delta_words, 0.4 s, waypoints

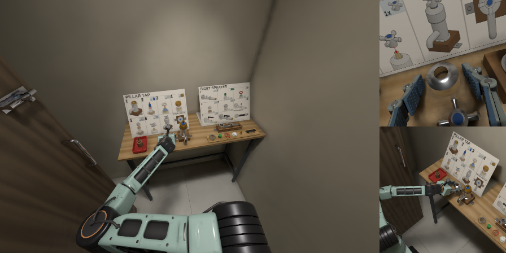R -162 644 620, -17 58 80, 98 0 21, 74. Base. Camera 672, 0 67 75, 100 0 0

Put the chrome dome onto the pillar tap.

R right 0 close 40 B500500500
